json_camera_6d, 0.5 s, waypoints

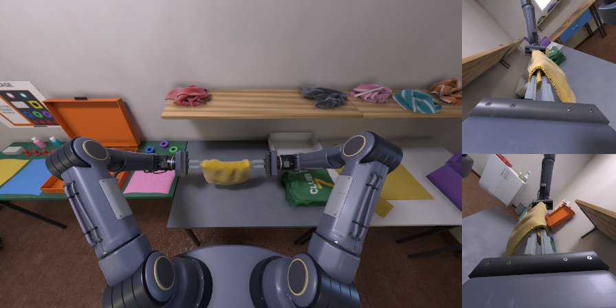R 88 47 710, -100 5 5, -6 -99 -11, 7. L -129 48 711, 100 4 6, -5 99 11, 9. Base. Head 0 48. Camera 774, 0 -67 -74
{"right": {"position": [0.088, 0.047, 0.710], "rotation": [-0.048, 0.108, -0.993, -0.056, -0.993, -0.105], "gripper": 0.007}, "left": {"position": [-0.129, 0.048, 0.711], "rotation": [0.052, 0.111, -0.992, -0.051, 0.993, 0.109], "gripper": 0.009}, "base": [0.000, 0.000, 0.000], "head": [0.002, 0.837]}

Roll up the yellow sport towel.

{"right": {"position": [0.089, 0.136, 0.740], "rotation": [-0.162, -0.024, -0.987, -0.141, -0.989, 0.047], "gripper": 0.004}, "left": {"position": [-0.127, 0.135, 0.740], "rotation": [0.169, -0.027, -0.985, -0.138, 0.989, -0.051], "gripper": 0.004}, "base": [0.000, 0.000, 0.000], "head": [0.005, 0.836]}
